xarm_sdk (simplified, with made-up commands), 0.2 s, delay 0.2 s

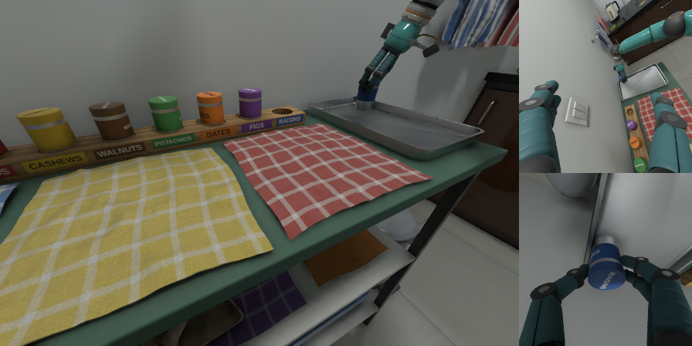R 583 -580 68, 32 12 -94, -34 94 0, 40, tips 0 -29 145, 12 28 146, -12 29 146. L 468 -160 499, 25 -87 -43, -78 8 -62, 126, tips 0 75 145, 12 -74 147, -12 -74 147. Base. Head -26 34. Camera 181 -39 176, 75 -37 -55, -44 -90 0
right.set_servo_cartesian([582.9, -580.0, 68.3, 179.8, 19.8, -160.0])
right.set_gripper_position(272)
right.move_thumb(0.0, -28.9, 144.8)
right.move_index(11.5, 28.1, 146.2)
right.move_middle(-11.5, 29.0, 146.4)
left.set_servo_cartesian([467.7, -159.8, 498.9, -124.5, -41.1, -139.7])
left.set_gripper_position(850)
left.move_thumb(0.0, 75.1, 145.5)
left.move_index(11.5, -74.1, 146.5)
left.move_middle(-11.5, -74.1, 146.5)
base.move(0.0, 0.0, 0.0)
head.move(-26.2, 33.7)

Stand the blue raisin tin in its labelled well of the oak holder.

right.set_servo_cartesian([583.6, -578.6, 87.9, 179.8, 19.8, -160.0])
right.set_gripper_position(171)
right.move_thumb(0.0, -12.6, 140.2)
right.move_index(11.5, 16.7, 143.5)
right.move_middle(-11.5, 16.5, 143.5)
left.set_servo_cartesian([467.7, -159.7, 498.8, -124.5, -41.1, -139.7])
base.move(-0.2, 0.1, 0.0)
